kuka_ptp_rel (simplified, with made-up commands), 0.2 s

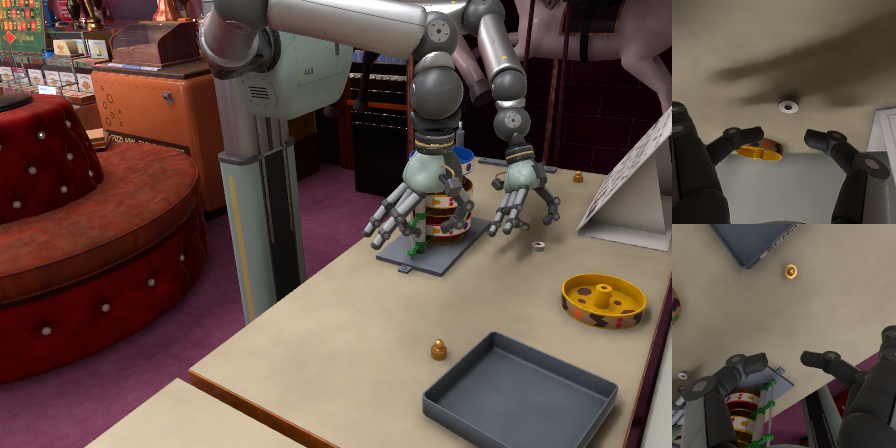R joints 117 40 -129 84 -72 22 -100, 594 -343 975, -2 -1 -100, -65 -76 2, 34, tips 0 -26 129, 23 102 129, 0 25 130, -23 102 129. L joints 93 19 -119 84 -36 -9 36, 674 14 850, 41 -30 -86, 50 87 -7, 42, tips 0 31 129, 23 -103 129, 0 -29 131, -23 -101 131. Torso joints 728. Base. Camera 942 -1075 1385, -54 73 -43, 82 57 -6

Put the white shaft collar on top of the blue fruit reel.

R: GRIP(33.8)
L: PTP_REL {A1 -0.64, A2 -0.25, A3 -0.16, A4 -0.69, A5 0.47, A6 -0.06, A7 -0.40}
